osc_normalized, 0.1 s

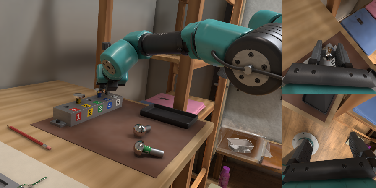R 547 -237 153, 37 13 -92, 58 -81 11, 94. L 930 -107 77, 56 -58 -59, -73 -69 0, 35. Camera 457 582 281, 43 -87 -26, -88 -47 11

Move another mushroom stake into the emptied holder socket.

[0.000, -0.001, 0.000, 0.000, 0.000, 0.000, -1.00, 0.000, -0.001, 0.000, 0.000, 0.000, 0.000, -0.05]
